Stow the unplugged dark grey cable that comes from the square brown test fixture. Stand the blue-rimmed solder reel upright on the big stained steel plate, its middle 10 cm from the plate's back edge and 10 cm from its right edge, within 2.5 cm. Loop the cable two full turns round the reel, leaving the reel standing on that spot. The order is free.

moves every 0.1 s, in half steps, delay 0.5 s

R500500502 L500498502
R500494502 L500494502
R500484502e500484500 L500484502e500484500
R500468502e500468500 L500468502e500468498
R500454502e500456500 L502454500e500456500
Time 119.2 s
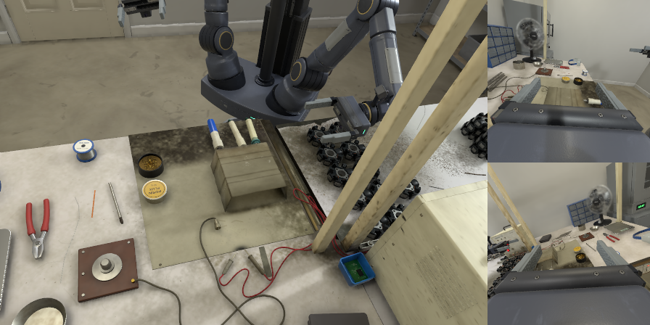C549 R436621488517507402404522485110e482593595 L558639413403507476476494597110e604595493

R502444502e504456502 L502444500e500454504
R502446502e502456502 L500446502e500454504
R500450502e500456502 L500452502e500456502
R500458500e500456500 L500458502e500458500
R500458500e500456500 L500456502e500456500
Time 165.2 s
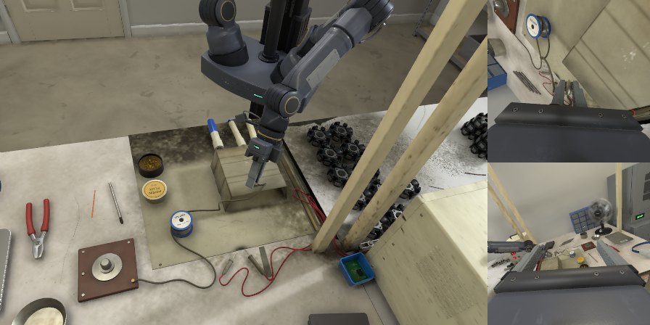C549 R436591488517507402404522485110e482564595 L522672382478585452549552570014e584583457

L502514464506464517500
L502520466506464517500
L500524468506464519500
L500528470506462519500
L500528470506464519500
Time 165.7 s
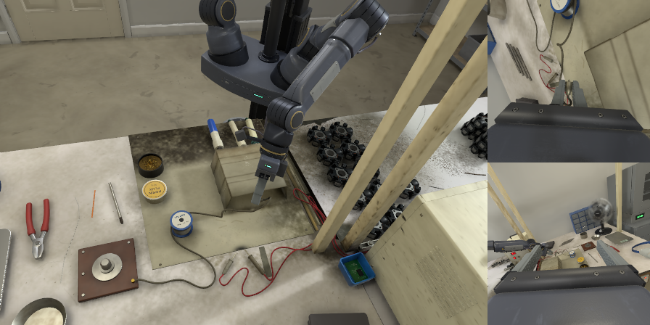C549 R436591488517507402404522485110e482564595 L524675370481585451512552585014e581588452

L498528470506464519500
L496526467506464519500
L492524467506464521500e470534482
L490522465504466521500
L490518465501466522500
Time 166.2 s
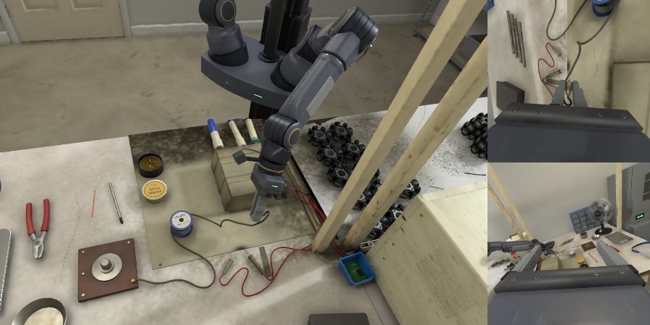C549 R436591488517507402404522485110e482564595 L524681362483585450479546586014e577593448

L490516467499468522500
L489512473500472520500
L490510479498478516500
L495504487499486510500
hold
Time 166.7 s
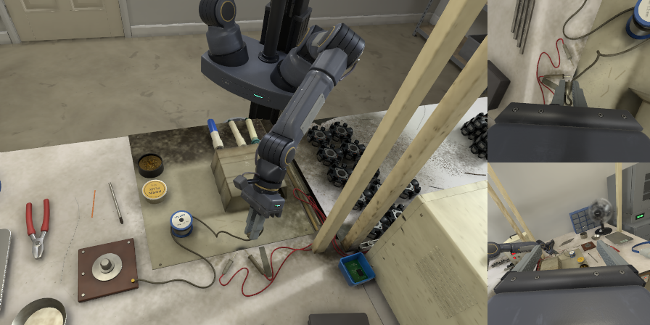C549 R436592488517507402404522485110e482565596 L522687353484584449446536576014e570602443

hold
L500498502
L498496498
L486490480494500503500
L470480460489500505500
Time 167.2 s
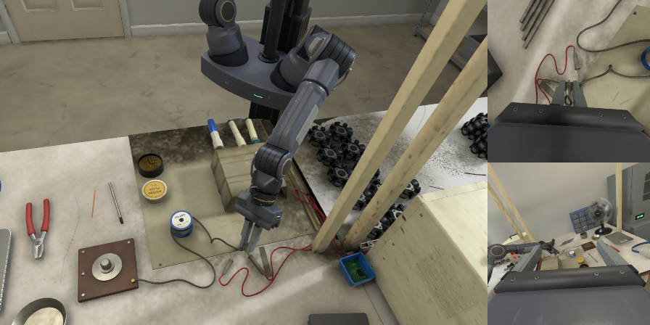C549 R436591488517507402404522485110e482565596 L520690347483582445427527563014e566608440

L454478446483502506500
L442480443479504508500
L432486448477506509500
L425488455475508507500
L419492466475512507500
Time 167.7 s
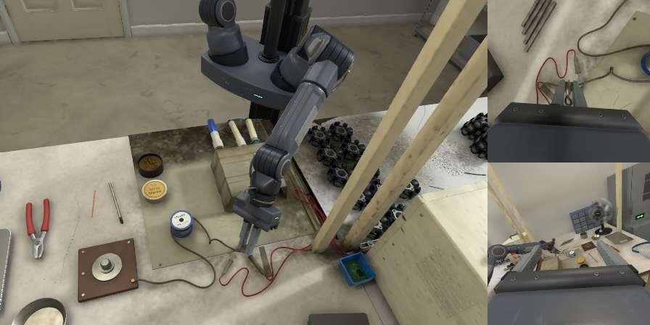C549 R436591488517507402404522485110e482565596 L518689345481580443427528563014e566609440

L414492478473514507500
L415494490473514509500
L411494502473514509500
L412492512475514507500
L413492522479516506500
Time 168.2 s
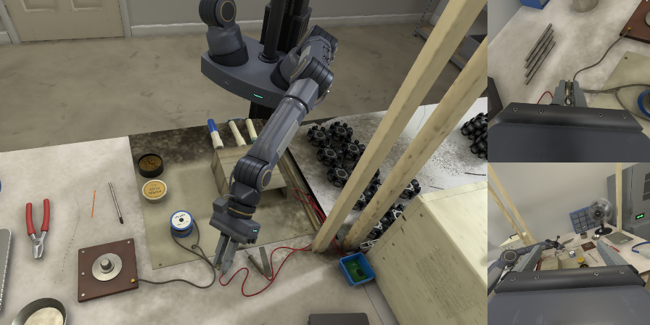C549 R436591488517507402404522485110e482565596 L502686331474568431428534561014e556623437

L420490531483516504500
L423492539486516502500
L424494543488516501500
L426500548493518495500
L431506554496522485500
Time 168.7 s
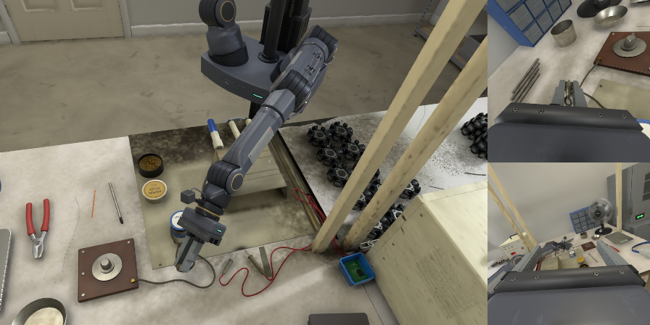C549 R436592488517507402404522485110e482565596 L479684330461549422434544561014e545634439

L436510561498524480500
L446512568503526474500e487488509
L458512569507526473500
L469510571507526473500
L478512570505526474500
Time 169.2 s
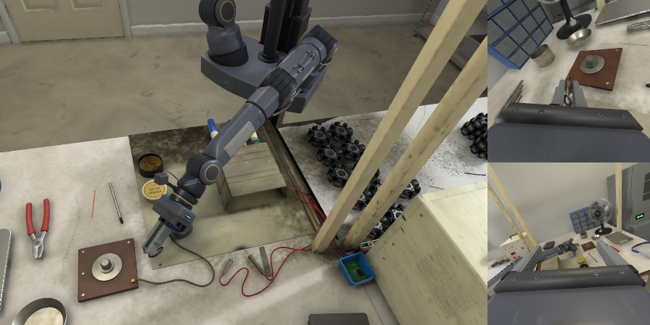C549 R436592488517507402404522485110e482565596 L459684340450542425444551566014e536636443

L487510561503524478500
L492508549500520482500
L498504530
L500500514500504496500
hold
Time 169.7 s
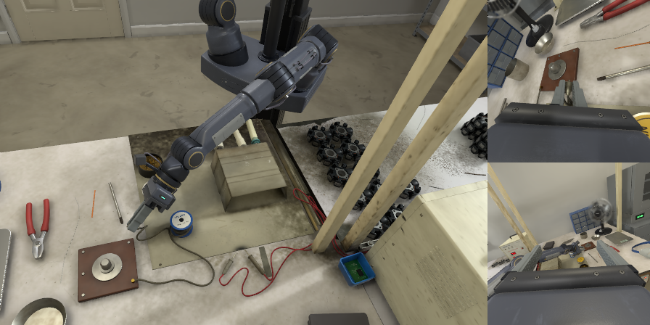C549 R436592488517507402404522485110e482564596 L447687357446557438473558577014e534633445

hold
L508488521501508492500
L513476540504516482500
L524470553505520476500
L531478560505520474500
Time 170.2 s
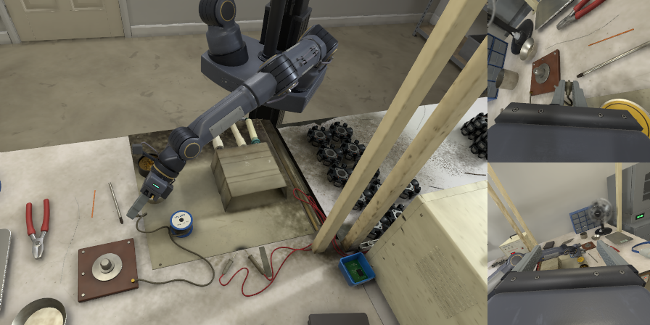C549 R436592488517507402404522485110e482564595 L445689366445563445489560579014e535627445

L541488561505520472500
L548496556507518473500
L557500549507516475500e530456506
L561500544507516477500
L564506536507514477500
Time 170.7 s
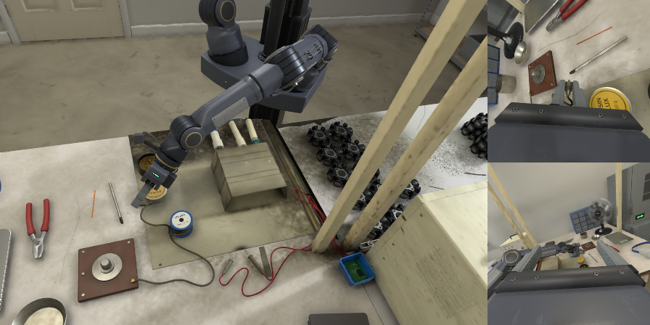C549 R436591488517507402404522485110e482564596 L448685374448571452505558581014e539621445

L568514524509512477500
L569524514511512477500
L564530506511510479500
L555534498510508481500
L545534497510506485500
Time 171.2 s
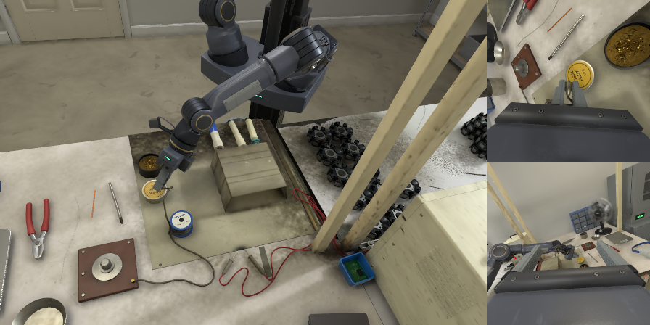C549 R436592488517507402404522485110e482564595 L461684386459583463529550581014e547608446

L533530494507504489500
L523524495505502493500
L512512497
L504504500500500498500
hold
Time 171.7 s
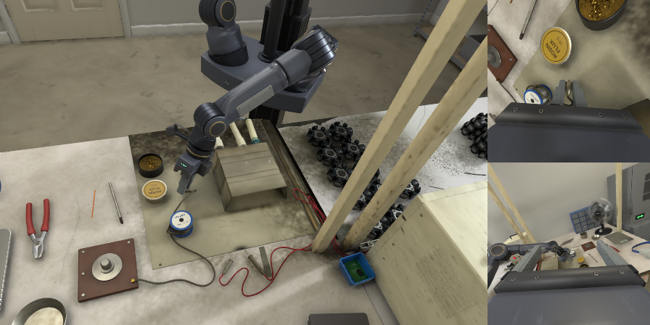C549 R436591488517507402404522485110e482564595 L477692389472593474545536582014e554607443

hold
L502498500500500500531
hold
hold
L502498502
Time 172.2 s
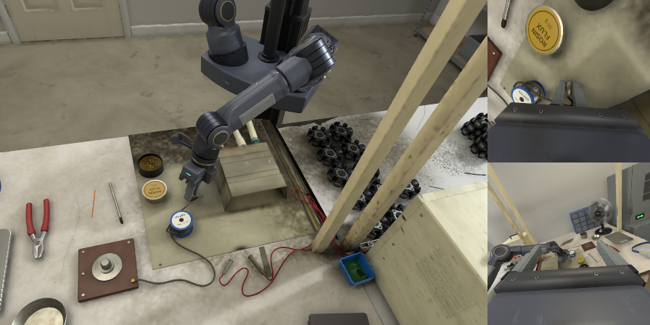C549 R436591488517507402404522485110e482564596 L480696388477595477548531582014e554611442

hold
hold
L503502506
L503484506
L503462506
L504430504500494504500
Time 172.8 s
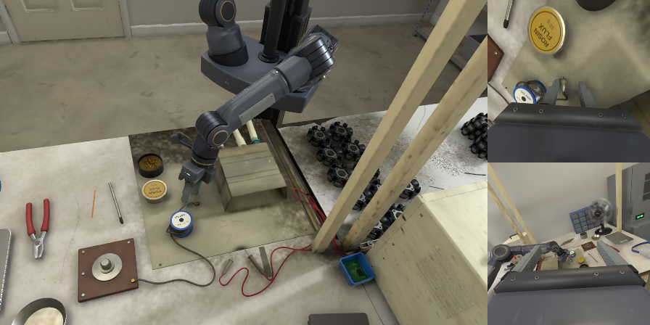C549 R436591488517507402404522485110e482564595 L480695387476594477548532582044e554611442

L505416505501488508500
L509424505502478514500e526452517
L514444504504472519500e528458515
L514462504504470521500e529464513
L514470502504470521500
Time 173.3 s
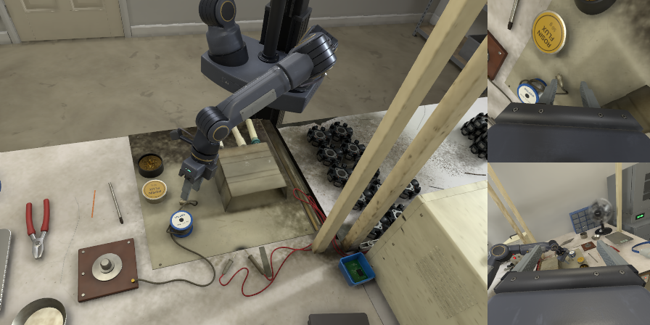C549 R436592488517507402404522485110e482564596 L481690388477595477547532582045e555609442

L514472504504468521500
L514476504504468521500
L514478502504468521500
L514482502504470521500
L514482502504470521500
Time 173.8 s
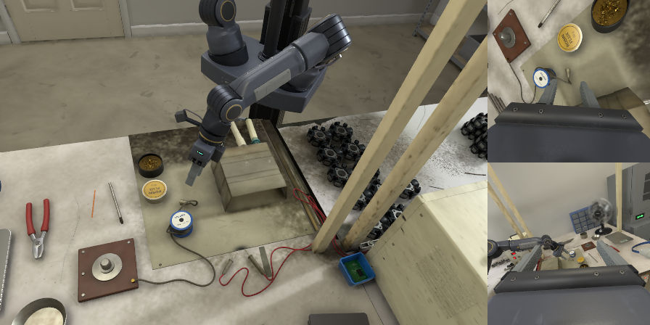C549 R436591488517507402404522485110e482564595 L483675389469591473524535591045e562598446

L516484502504468521500
L514484504502468520500
L514486504502468520500
L514484502504470521500
L516486502504470521500
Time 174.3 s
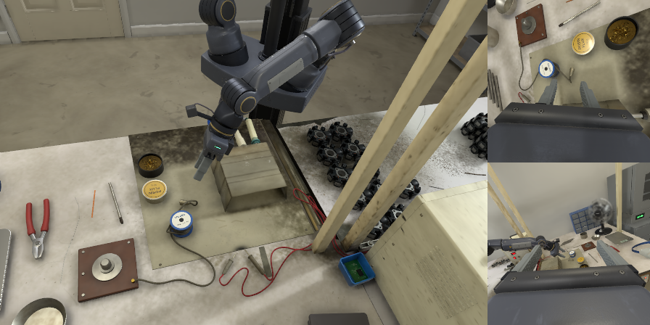C549 R436591488517507402404522485110e482564595 L486670389461586466492533594045e568591450

L516486502504470521500
L514486504504468521500
L514486502504468519500
L514488502502468518500
L516488502502468520500
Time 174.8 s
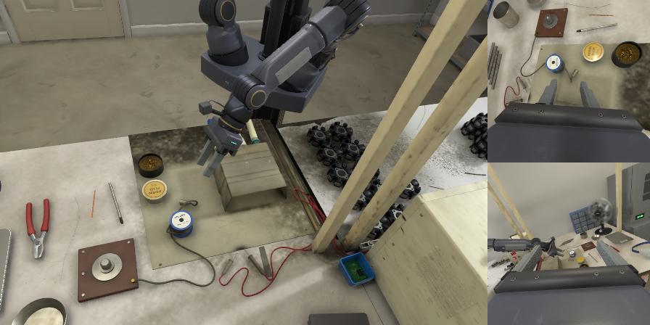C549 R436591488517507402404522485110e482564595 L490666389457579457460526588045e570584456

L516486502502470520500
L516486502504472519500
L514488502504474517500
L512490501502478514500
L510492501501484510500
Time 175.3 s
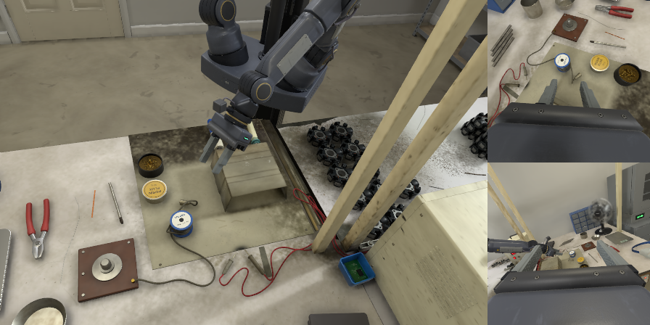C549 R436591488517507402404522485110e482564595 L493664389457573447434515573045e566577464

L506496501499490506500
L504498500
hold
hold
hold
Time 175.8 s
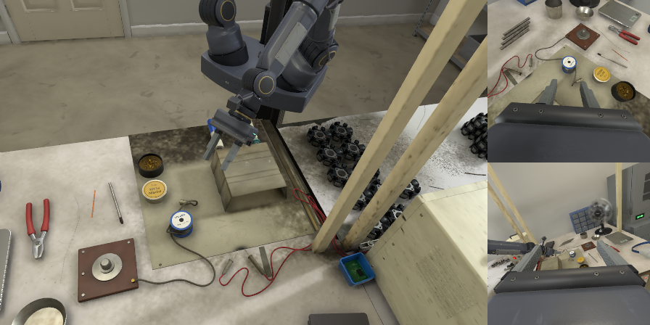C549 R436591488517507402404522485110e482564595 L496661390459567439418501557045e558572473

hold
hold
hold
hold
hold
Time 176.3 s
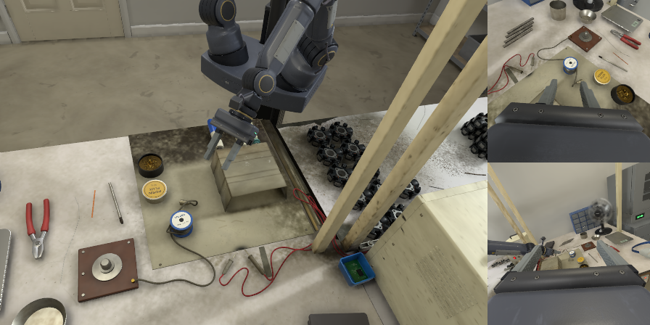C549 R436591488517507402404522485110e482564595 L497660390460567437416500554045e555572476

hold
hold
hold
hold
hold
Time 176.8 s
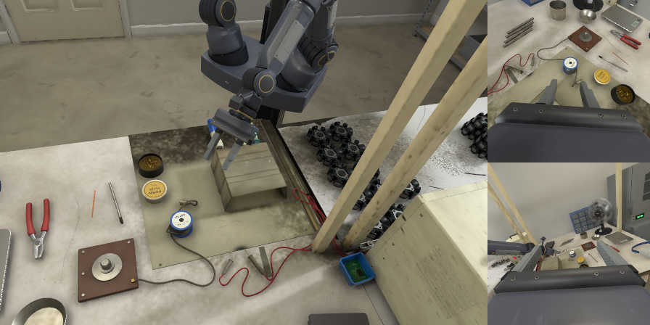C549 R436591488517507402404522485110e482564595 L497660390460567437416500554045e555572476

done
